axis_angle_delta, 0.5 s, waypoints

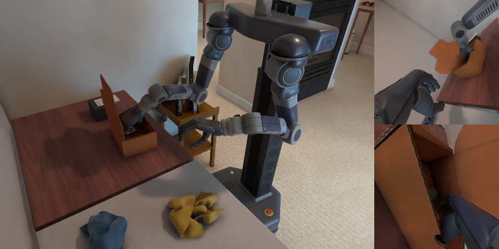R 560 -203 25, 12 -54 -84, 96 28 -5, 53, tips 15 13 125, 21 83 126, 4 78 126, -12 75 122, -27 77 109. L 435 154 154, 64 -18 -75, -51 62 -60, 32, tips 15 -24 124, 21 -70 125, 4 -71 125, -12 -71 122, -28 -73 109. Base. Camera 786 837 748, -38 -74 -56, -89 46 0

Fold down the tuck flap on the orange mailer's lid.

right position: -0.4 -0.6 7.9; rotation: 0.58 -0.75 0.31 4.6; gripper: 6.2; thumb: 0.0 -0.5 0.0; index: 0.0 0.2 0.0; middle: 0.0 0.7 0.0; ring: 0.0 1.1 0.0; little: 0.0 1.1 0.0
left position: 0.0 0.0 0.0; gripper: 3.1; thumb: 0.0 0.0 0.0; index: 0.0 0.0 0.0; middle: 0.0 0.0 0.0; ring: 0.0 -0.1 0.0; little: 0.0 0.0 0.0
base: 0.0 0.0 0.0
